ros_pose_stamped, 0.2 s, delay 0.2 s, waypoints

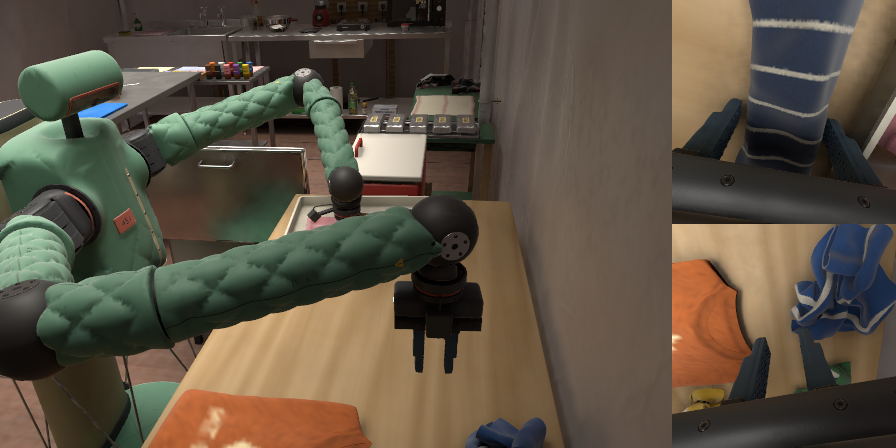R 858 -568 222, -1 0 -100, 100 0 -1, 29. L 687 58 15, 0 -1 -100, 1 100 -1, 79. Base. Camera 799 -1165 746, -10 88 -46, 99 9 -4
right_pose: {position: {x: 0.8577, y: -0.5683, z: 0.2218}, orientation: {x: -0.708, y: -0.707, z: 0.001, w: 0.003}}
right_gripper: {position: 0.0290}
left_pose: {position: {x: 0.6868, y: 0.0578, z: 0.0152}, orientation: {x: 0.005, y: 1.000, z: -0.003, w: 0.002}}
left_gripper: {position: 0.0787}
base: {forward: 0.0000, left: 0.0000, turn_left: 0.000}

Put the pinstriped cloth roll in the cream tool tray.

right_pose: {position: {x: 0.8579, y: -0.5681, z: 0.2218}, orientation: {x: -0.708, y: -0.707, z: 0.001, w: 0.003}}
left_pose: {position: {x: 0.6868, y: 0.0578, z: 0.0164}, orientation: {x: 0.001, y: 1.000, z: 0.002, w: 0.002}}
left_gripper: {position: 0.0712}
base: {forward: 0.0000, left: 0.0001, turn_left: 0.000}
